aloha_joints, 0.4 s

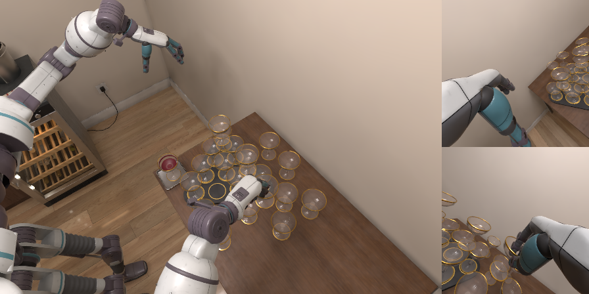R joints 73 51 -53 113 -141 48 -146, 789 -135 257, 40 19 -90, 80 41 45, 0, tips 22 43 153, 31 63 153, 5 64 154. L joints 62 71 -13 118 70 -91 31, 620 445 406, 0 0 -100, -100 0 0, 119, tips 21 13 152, 30 -130 154, 6 -130 154. Torso joints 495. Camera 644 -530 1123, 8 58 -81, 95 -29 -11
[1.077, 1.246, -0.225, 2.061, 1.214, -1.592, 0.534, 1.00, 0.021, 0.013, 0.152, 0.030, -0.130, 0.154, 0.006, -0.130, 0.154, 1.279, 0.881, -0.922, 1.967, -2.458, 0.833, -2.550, 0.00, 0.022, 0.043, 0.153, 0.031, 0.063, 0.153, 0.005, 0.064, 0.154, 0.495]

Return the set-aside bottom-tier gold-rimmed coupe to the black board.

[1.076, 1.247, -0.224, 2.062, 1.213, -1.591, 0.534, 1.00, 0.021, 0.013, 0.152, 0.030, -0.130, 0.154, 0.006, -0.130, 0.154, 1.267, 0.823, -0.944, 2.130, -2.526, 0.944, -2.476, 0.00, 0.024, 0.068, 0.143, 0.029, 0.049, 0.147, 0.006, 0.054, 0.149, 0.495]
